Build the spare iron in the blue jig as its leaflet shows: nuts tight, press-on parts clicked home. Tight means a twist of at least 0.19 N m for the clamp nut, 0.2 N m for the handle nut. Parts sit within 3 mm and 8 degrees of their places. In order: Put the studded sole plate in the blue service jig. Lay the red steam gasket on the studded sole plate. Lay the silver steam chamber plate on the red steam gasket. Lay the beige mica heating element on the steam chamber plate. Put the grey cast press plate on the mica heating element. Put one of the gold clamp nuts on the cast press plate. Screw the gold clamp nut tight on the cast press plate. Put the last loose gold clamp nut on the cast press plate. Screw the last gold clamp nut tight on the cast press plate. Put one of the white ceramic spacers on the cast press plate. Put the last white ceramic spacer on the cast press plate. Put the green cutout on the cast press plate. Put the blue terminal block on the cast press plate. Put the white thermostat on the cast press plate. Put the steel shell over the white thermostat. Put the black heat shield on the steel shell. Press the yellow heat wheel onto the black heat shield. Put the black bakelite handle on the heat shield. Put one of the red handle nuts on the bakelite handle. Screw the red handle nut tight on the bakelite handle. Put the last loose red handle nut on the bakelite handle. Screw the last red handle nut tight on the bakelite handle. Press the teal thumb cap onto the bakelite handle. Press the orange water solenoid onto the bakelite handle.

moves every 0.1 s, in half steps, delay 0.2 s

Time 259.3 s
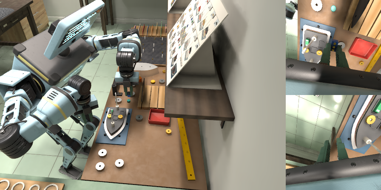C541 R434690427500600500588500548019e385652369 L479686461502600503600498495014e482640535

L462576462494506504500
L475550481497504503500
L492518494497502501500
hold
hold
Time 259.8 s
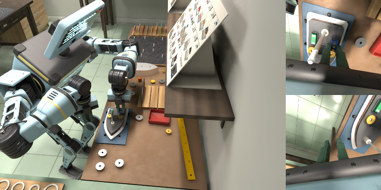C541 R434689427500600500588500548019e385652369 L470700452500600499600500491014e481649529

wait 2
L502506501
L502514501
L500518500
L500516500
L500512500
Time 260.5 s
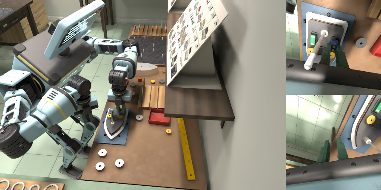C541 R434689427500600500588500548019e385652369 L471702452500600499600500491014e482650529

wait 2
L500508500
L500504500
L499502502e498492495
L499502502502498501500
hold
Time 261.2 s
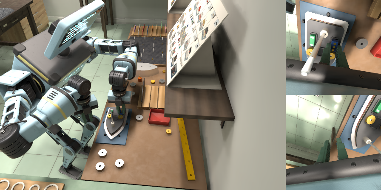C541 R434690427500600500588500548019e385652369 L471702452500600499600500491014e482650529

L499502502502500501500
L499502502
L500504500
L501504498
L501504498
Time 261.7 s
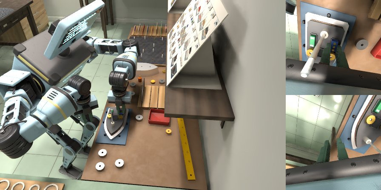C541 R434689427500600500588500548019e385652369 L470703453499600500600501491014e482650529

hold
hold
L500502500500500500514
L500502500500500500508
L500500500
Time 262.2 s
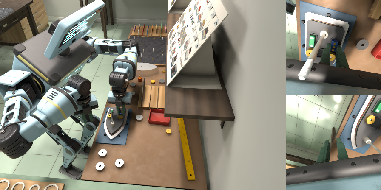C541 R434689427500600500588500548019e385652369 L471704452500600500600500491029e482650529

hold
hold
hold
L500470500
L500440500500498500500
L496428498497486501500
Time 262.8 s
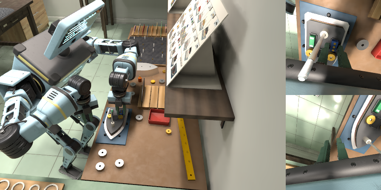C541 R434690427500600500588500548019e385652369 L471701452500600500600500491022e481649529

L494432500494470504500
L486426507488454508500e501460524
L481418520487444510515
L481420544488444512500
L484428569492446514500
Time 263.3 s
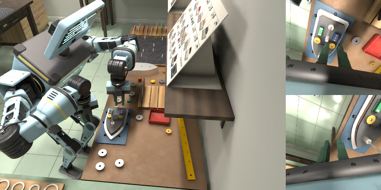C541 R434690427500600500588500548019e385653369 L469683453497600493598504518022e481639534

L493450590496452516500
L499468601498460514500e515492608
L503486607500466515500e511502613
L504496610502470516500e505508613
L508508610505472515500
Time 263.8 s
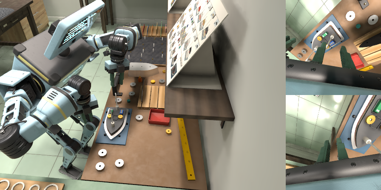C541 R434690427500600500588500548019e385653369 L466668478489598483577519561037e485635560

L509516608505474515500
L509522608506476516500
L509526608508478516500
L507532607508478516500
L507536607511478515500e463534599
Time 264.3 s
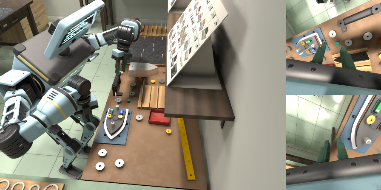C541 R434690427500600500588500548019e385652369 L468671505480597483559526577037e483643590

L506540604513478516500e456532594
L501544600512478518500e451532586
L498548599514478519500
L493552599518476520500
L487558594523474523500
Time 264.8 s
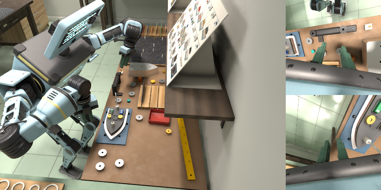C541 R434689427500600500588500548019e385652369 L469683536467594487534524591037e470652615

L477564586528472527500
L465568574531470528500
L457566562534470527500
L469542537523480518500
hold
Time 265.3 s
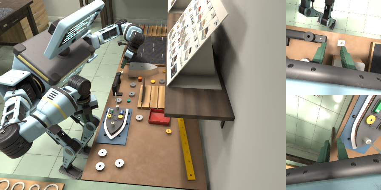C541 R434689427500600500588500548019e385652369 L462699557449586498507507600037e458660628

L500500500502500501500
hold
L501504498
L500520500500502500500
L500538500500504500500
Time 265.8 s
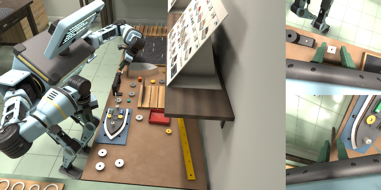C541 R434689427500600500588500548019e385652369 L460703560444583501501500600037e457661628

L500546500500506500500
L503542499500506500500
L503526499
hold
hold
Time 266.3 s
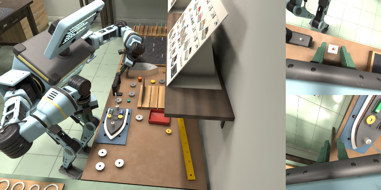C541 R434689427500600500588500548019e385652369 L460712560444583503505500600037e458663627

L500500500498500499462
hold
hold
hold
hold
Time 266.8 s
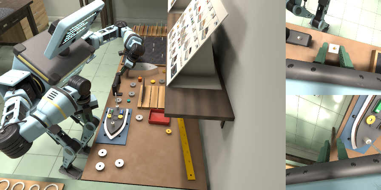C541 R434689427500600500588500548019e385652369 L460713559444583502505501600025e458663628

hold
L499464497503500503500
L497430492503500508500
L492418468504502510500e532478475
L485418444505502515500e552472454
L479424426504500512500
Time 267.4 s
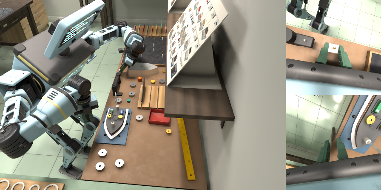C541 R434689427500600500588500548019e385652369 L459703558441581503505499600024e461660625

L474434417502500510500
L472444412501500509500
L471452408501500507500
L473458404502500505500e550470412
Re500498500 L473464404500500504500e542468409
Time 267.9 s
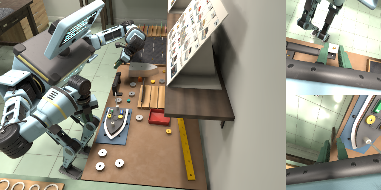C541 R434689427500600500588500548019e385652369 L453685536434575506506497600024e477653605

L472468401498500504500e535470406
L474474400e529476404
L478478398499500502500e523476399
L479484396
L482490393
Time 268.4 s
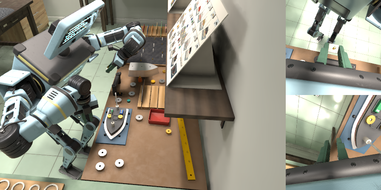C541 R434689427500600500588500548019e385652369 L445675507432573508507496600024e486645579

L488494393
L493500393
L497506393496500498500e490496400
L505516394497500497500e483496402
L515524396498500495500e477502404
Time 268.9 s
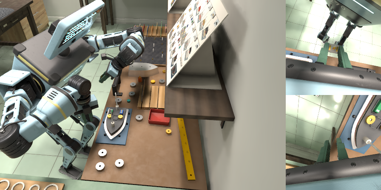C541 R434689427500600500588500548019e385652369 L442674480432572508507496600024e486643549

L528534401497500492500
L540546409495500491500
L554558423495500491500
L563566437495500487500
L568578457494502484500e481522457
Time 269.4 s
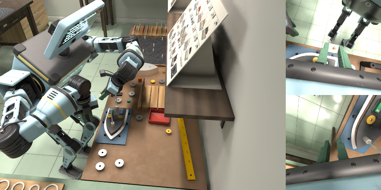C541 R434689427500600500588500548019e385652369 L449682454436576507508498600024e479647525

L562582476494502482500e490526476
L541554491e498518490
L518520499498500495500e501506503
hold
hold
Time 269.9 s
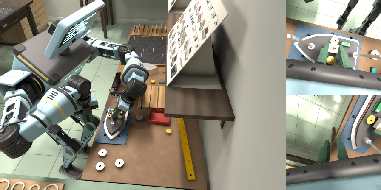C541 R434690427500600500588500548019e385652369 L462699446444583504509501600024e477652519

hold
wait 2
L502502501
hold
L500500500
hold
